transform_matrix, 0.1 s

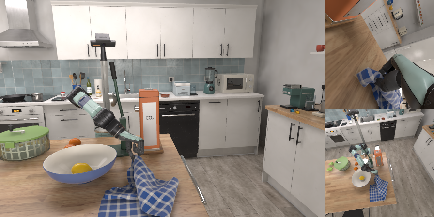R 705 232 967, 38 14 -91, -8 99 11, 0, tips 14 35 125, 17 48 125, 6 45 63, -10 42 56, -22 42 51. Camera 1600 231 1396, -97 12 -22, 13 99 -1
matrix: -0.921 -0.084 0.381 0.705 -0.034 0.990 0.135 0.232 -0.389 0.112 -0.915 0.967; gripper: 0.000; thumb: 0.014 0.035 0.125; index: 0.017 0.048 0.125; middle: 0.006 0.045 0.063; ring: -0.010 0.042 0.056; little: -0.022 0.042 0.051

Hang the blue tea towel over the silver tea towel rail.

matrix: -0.947 -0.034 0.320 0.703 0.031 0.980 0.197 0.241 -0.320 0.196 -0.927 1.006; thumb: 0.021 0.075 0.103; index: 0.026 0.011 0.098; ring: -0.011 0.042 0.056; little: -0.022 0.042 0.052
